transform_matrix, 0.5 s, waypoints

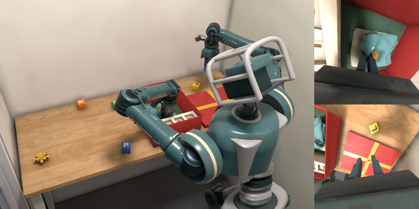R 499 -324 208, 2 0 -100, 31 -95 0, 28. L 485 -14 65, 34 -9 -94, 90 -25 35, 7. Base. Camera -408 766 1033, 61 -50 -61, -63 -78 2
right matrix: 0.951 0.310 0.017 0.499 0.310 -0.951 0.001 -0.324 0.016 0.004 -1.000 0.208; gripper: 0.028
left matrix: 0.263 0.902 0.341 0.485 0.965 -0.249 -0.086 -0.014 0.008 0.352 -0.936 0.065; gripper: 0.007
base: 0.000 0.000 0.000

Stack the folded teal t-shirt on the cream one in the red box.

left matrix: 0.263 0.908 0.325 0.482 0.965 -0.251 -0.078 -0.013 0.010 0.334 -0.943 0.060; gripper: 0.004
